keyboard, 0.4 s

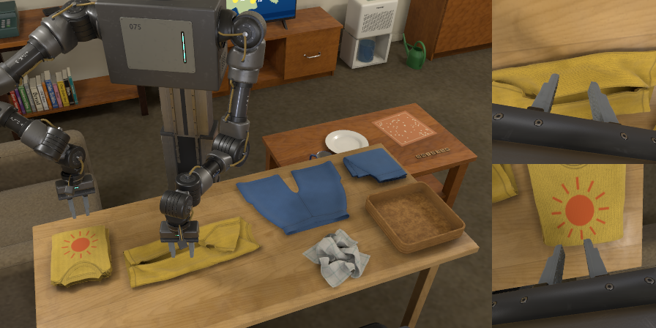R -533 1134 1113, 1 98 -21, -92 -7 -39, 30. L -194 1174 980, 0 100 0, -100 0 -1, 45. Base. Camera 2037, 0 64 77, 100 0 0

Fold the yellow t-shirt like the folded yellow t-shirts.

B 0 0 -7.8
